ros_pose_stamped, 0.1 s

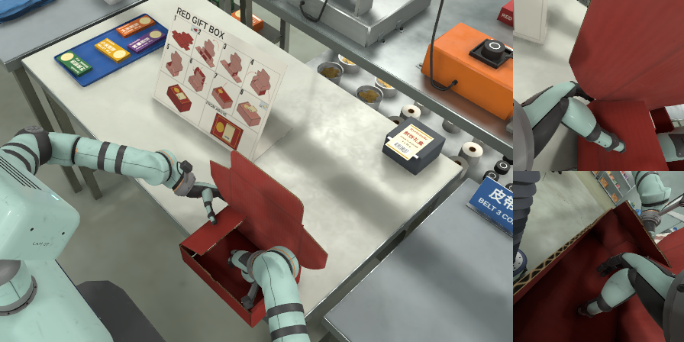R 416 -30 815, 4 1 -100, 4 100 2, 67, tips 13 0 105, 17 81 105, 3 79 106. L 474 94 870, -14 -94 -31, -86 -4 51, 81, tips 15 11 103, 18 -89 104, 3 -90 105. Base. Camera 87 -444 1870, 42 46 -78, 73 -68 -1
right_pose: {position: {x: 0.4157, y: -0.0296, z: 0.8146}, orientation: {x: 0.022, y: 1.000, z: 0.007, w: 0.020}}
right_gripper: {position: 0.0673}
right_thumb: {thumb_x: 0.0127, thumb_y: -0.0003, thumb_z: 0.1047}
right_index: {index_x: 0.0175, index_y: 0.0805, index_z: 0.1055}
right_middle: {middle_x: 0.0035, middle_y: 0.0787, middle_z: 0.1058}
left_pose: {position: {x: 0.4737, y: 0.0941, z: 0.8702}, orientation: {x: 0.680, y: -0.441, z: 0.241, w: 0.533}}
left_gripper: {position: 0.0806}
left_thumb: {thumb_x: 0.0152, thumb_y: 0.0109, thumb_z: 0.1028}
left_index: {index_x: 0.0180, index_y: -0.0893, index_z: 0.1038}
left_middle: {middle_x: 0.0033, middle_y: -0.0897, middle_z: 0.1052}
base: {forward: 0.0000, left: 0.0000, turn_left: 0.000}

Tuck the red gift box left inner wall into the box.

right_pose: {position: {x: 0.4163, y: -0.0310, z: 0.8043}, orientation: {x: 0.022, y: 1.000, z: 0.008, w: 0.017}}
right_gripper: {position: 0.0523}
right_thumb: {thumb_x: 0.0133, thumb_y: 0.0100, thumb_z: 0.1055}
right_index: {index_x: 0.0174, index_y: 0.0804, index_z: 0.1047}
right_middle: {middle_x: 0.0027, middle_y: 0.0808, middle_z: 0.1065}
left_pose: {position: {x: 0.4725, y: 0.0861, z: 0.8581}, orientation: {x: 0.679, y: -0.463, z: 0.266, w: 0.504}}
left_thumb: {thumb_x: 0.0175, thumb_y: 0.0086, thumb_z: 0.1035}
left_middle: {middle_x: 0.0033, middle_y: -0.0896, middle_z: 0.1050}
base: {forward: 0.0000, left: -0.0002, turn_left: 0.000}
